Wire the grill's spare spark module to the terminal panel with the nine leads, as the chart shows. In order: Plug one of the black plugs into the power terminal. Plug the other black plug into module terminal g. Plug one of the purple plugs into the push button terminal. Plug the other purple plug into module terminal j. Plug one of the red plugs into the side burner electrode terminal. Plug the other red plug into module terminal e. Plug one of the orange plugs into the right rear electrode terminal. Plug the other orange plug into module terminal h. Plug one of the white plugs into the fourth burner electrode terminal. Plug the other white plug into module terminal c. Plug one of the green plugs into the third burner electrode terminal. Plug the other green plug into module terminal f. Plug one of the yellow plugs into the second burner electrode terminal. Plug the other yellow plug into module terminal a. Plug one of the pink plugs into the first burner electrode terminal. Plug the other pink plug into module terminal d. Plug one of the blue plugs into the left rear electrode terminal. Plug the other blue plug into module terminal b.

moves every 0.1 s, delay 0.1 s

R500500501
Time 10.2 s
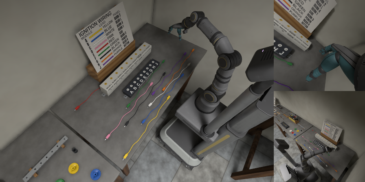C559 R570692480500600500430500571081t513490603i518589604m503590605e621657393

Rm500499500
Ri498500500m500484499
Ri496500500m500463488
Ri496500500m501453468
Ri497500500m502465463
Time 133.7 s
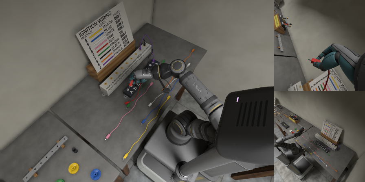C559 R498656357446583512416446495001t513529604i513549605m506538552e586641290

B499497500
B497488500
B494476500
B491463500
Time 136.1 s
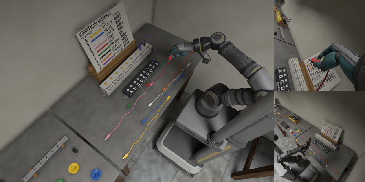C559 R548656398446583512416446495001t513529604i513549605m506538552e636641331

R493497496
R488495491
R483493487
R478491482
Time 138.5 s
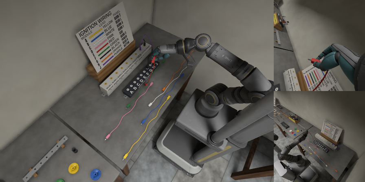C559 R523644384446583512416446495001t513529604i513549605m506538552e629638332

R485488513
R490490510
R494492506
R500495501
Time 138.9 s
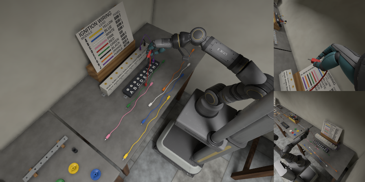C559 R519640387446583512416446495001t513529604i513549605m506538552e624634337

R504497498
R507499496
R508500495
R508501496
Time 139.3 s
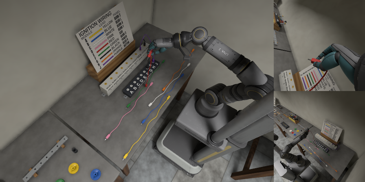C559 R520640386446583512416446495001t513529604i513549605m506538552e625635337

R508503497
R507507500
R507512502
R507517506
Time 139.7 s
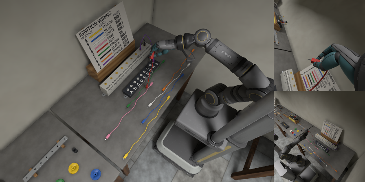C559 R523641385446583512416446495001t513529604i513549605m506538552e627636334

R507521509
R507524513
R508525516
R511526522
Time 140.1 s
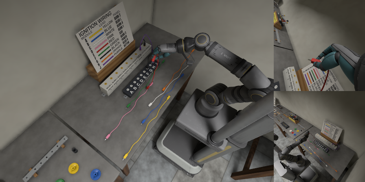C559 R525649388446583512416446495001t513529604i513549605m506538552e629637334

R513528526
R515529530
R515529532
R516530534
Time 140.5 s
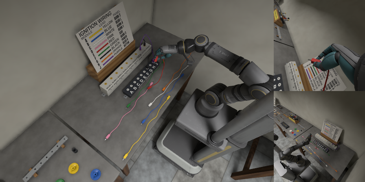C559 R530659397446583512416446495001t513529604i513549605m506538552e629636337

R516529534
R514527531
R512523527
R509517521
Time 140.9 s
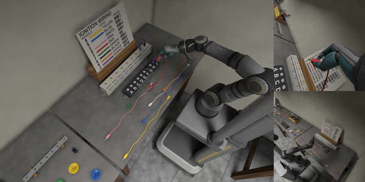C559 R536669409446583512416446495001t513529604i513549605m506538552e627633343

R506512514
R503506508
hold
hold
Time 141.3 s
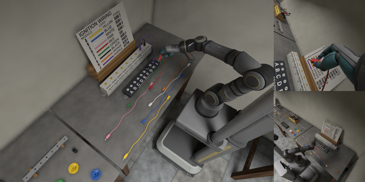C559 R538673413446583512416446495001t513529604i513549605m506538552e625631347

hold
hold
hold
hold
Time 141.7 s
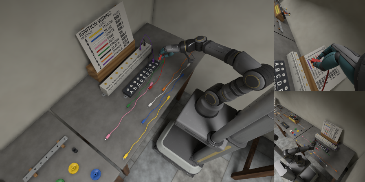C559 R538673413446583512416446495001t513529604i513549605m506538552e625631347

R500500500
hold
hold
hold
R503498504
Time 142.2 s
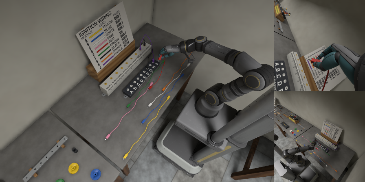C559 R538673413446583512416446495001t513529604i513549605m506538552e625631347

R507495507
R515491512
R521487517
R528483522
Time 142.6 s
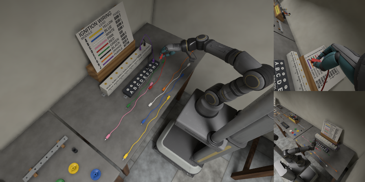C559 R540672415446583512416446495001t513529604i513549605m506538552e625631347

R532481525
R534480527
R534480527
R530483527501500499500
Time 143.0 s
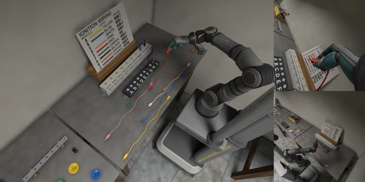C559 R551665423446583512416446495001t513529604i513549605m506538552e624631348

R523487528502499499500
R509497528506497498500
R494507529509495497500
R477519529513493495500
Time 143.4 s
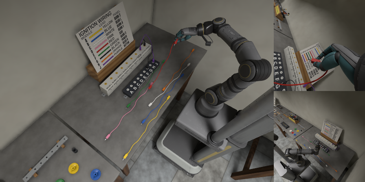C559 R560660433447584514415447493001t513529604i513549605m506538552e621629355

R465527530515492494500
R457533530517491493500t503521491
R454535529518491493500
R453535529518491493500
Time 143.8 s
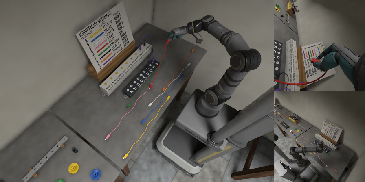C559 R550669444451584524414456475001t513529604i513549605m506538552e614628368

R453535529518491494500
R453535530518491494500
R454536530519491494500
R454535529519491493500
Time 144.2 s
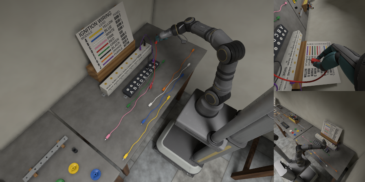C559 R533682455454581536415471457002t514529604i513548605m506538552e605632381

R454535529518491493500
R457536528517492494500
R460538526515493495500
R467539523512495497500
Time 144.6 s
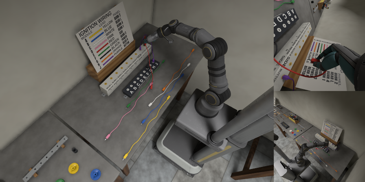C559 R517695466456576548419489443002t514529604i513548605m506538552e593640394

R473540521509496498500
R481541518505498499500
R487541514
R492538511
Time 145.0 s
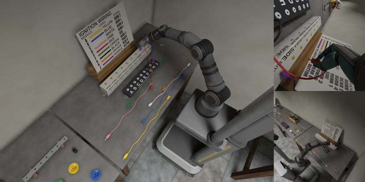C559 R506709474455571554422500437002t514529604i513548605m506538552e585650403

R494532508
R496523505
R498514502
R500507501
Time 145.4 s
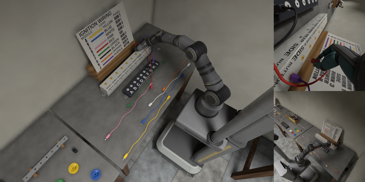C559 R504722477456571555422500437002t514529604i513548605m506538552e582658408

hold
hold
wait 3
R501499499
hold
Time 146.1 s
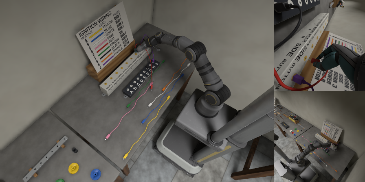C559 R503724477456571555422500437002t514529604i513548605m506538552e582659408

hold
hold
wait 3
R500501501501500501500
R499503501501500502500
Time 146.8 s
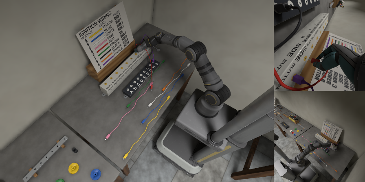C559 R504724477456571555422500437002t514529604i513548605m506538552e582658408

R499505501501500502500
R499505500
R500505500
R500504500
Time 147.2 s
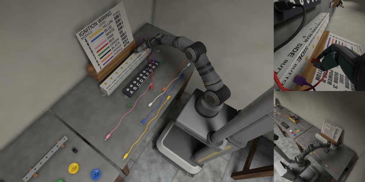C559 R503725477454569556422499437002t514529604i513548605m506538552e582659409

R501505500
R501506500
R500507500
R500507500
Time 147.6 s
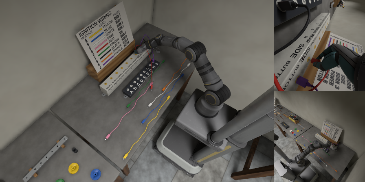C559 R503727477454569556422499437002t514529604i513549605m506538552e582660409

R500508501t501521491i505476488
R500509501
R500507501
hold
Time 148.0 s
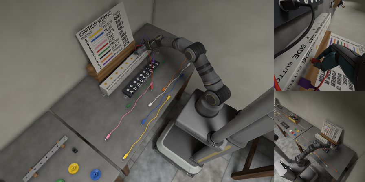C559 R503729477454569556422499437001t512529604i513549605m506538552e582661410

hold
hold
R500502501t502511496i502487495
R500499500t501500500i500499500
R500498500t500499500i500501500
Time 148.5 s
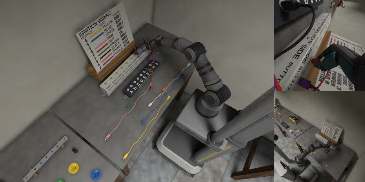C559 R503729477454569556422499437002t512529604i513549605m506538552e582661410

R500497500t500499500i500501500
R500494501t500499500i500502500
R501489501t500498500i500502500
R501487501t500497500i500503500
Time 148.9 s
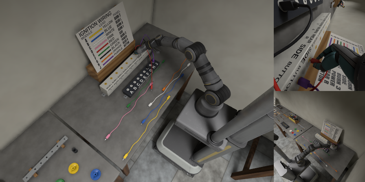C559 R503728477454569556422499437006t512527604i513552606m506538552e582660409

R501488501t500498500m500500501
Rm500499504
R500496500i500501500m500499505
Rt501499501m500498505
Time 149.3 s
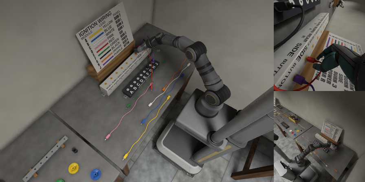C559 R504724477454569556422499437009t512525604i513554605m506537555e582659408

Rm500498504
Rm500499503
Rt500503500i500497500m499501504
Rt500506500i500495500
Rt500506500i500494500
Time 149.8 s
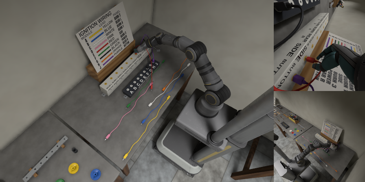C559 R503724477454569556422499437008t513524605i513554606m506536560e582658408

Rt500506500i500494500m500500501
Rt500506500i501494500
Rt500506500i501494500
Rt500503499i500497499
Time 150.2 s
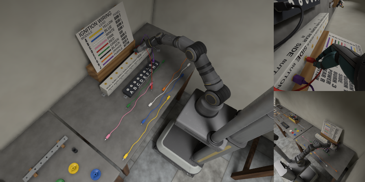C559 R503724477454569556422499437000t513531605i513548606m505537562e582658408

R501503501t501510497i502489497m500500499
R500507501t501517494i503483494m500500497
R501509502t502520492i504480491
R501512502i503480491m500500497
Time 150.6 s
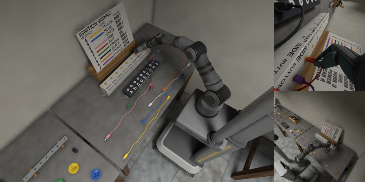C559 R504724477454569556422499437000t512533605i514546606m505537561e582659409

R501514503t503515495i502485494m500500497
R501515503t504509498i502490497
R501517503m500500498
R501515504
